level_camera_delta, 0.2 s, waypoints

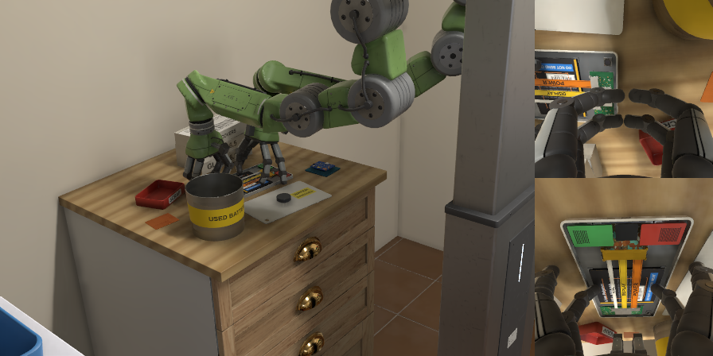R -72 716 1604, -22 96 -18, 65 0 -76, 126, tips 19 -89 138, 18 90 139, -18 47 148, -18 -44 147. L -181 698 1506, 4 100 4, -76 6 -65, 4, tips 19 13 128, 18 -7 127, -18 -8 127, -18 8 127. Base. Camera 1628, -2 41 91, 100 6 0

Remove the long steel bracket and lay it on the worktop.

R503516499502502498499t500500500i500500500m500497502r500496501 L520504522496500504510t500503503i500492504m500493503r500507503 B500500500
